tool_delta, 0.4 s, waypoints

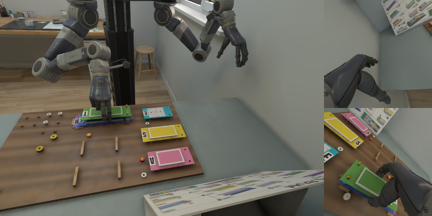R -191 454 532, -3 100 -2, 24 -1 -97, 69, tips 15 4 124, 24 88 125, 6 87 125, -10 41 60, -21 40 55. L 332 279 746, 3 100 -3, -56 4 83, 96, tips 15 12 123, 21 -106 124, 4 -106 125, -13 -107 122, -28 -104 102. Base. Camera 1311, 5 62 79, 100 -8 0

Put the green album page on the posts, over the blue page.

R500500515500500500485t500504500i500498500m500498501r500500500l500500500 L500500500t500500500 B500500500
